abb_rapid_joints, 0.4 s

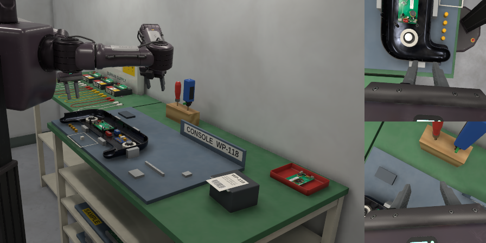R joints 88 62 -79 95 -78 -14 123, 590 -337 204, 41 -1 -91, -5 -100 -1, 62. L joints 106 22 -119 83 -58 35 29, 509 53 131, -20 -28 -94, -81 59 0, 30. Torso joints 773. Base. Camera -1024 -943 664, 90 26 -34, 29 -95 4
T_ROB_R: MoveAbsJ [88.1,62.1,-79.2,94.7,-78.4,-13.9,123.0], vmax, fine, tool0;
T_ROB_R: g_MoveTo 61.9;
T_ROB_L: MoveAbsJ [106.0,21.8,-119.3,83.2,-58.3,35.2,29.3], vmax, fine, tool0;
T_ROB_L: g_MoveTo 30.4;
Set_torso [772.5];
Set_base [0.0,0.0,0.0];

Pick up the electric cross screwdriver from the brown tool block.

T_ROB_R: MoveAbsJ [102.7,48.5,-95.4,65.8,-79.1,-12.0,133.5], vmax, fine, tool0;
T_ROB_L: MoveAbsJ [106.2,21.8,-119.2,83.4,-58.4,35.2,29.4], vmax, fine, tool0;
Set_torso [771.6];
Set_base [-0.1,-0.2,0.0];
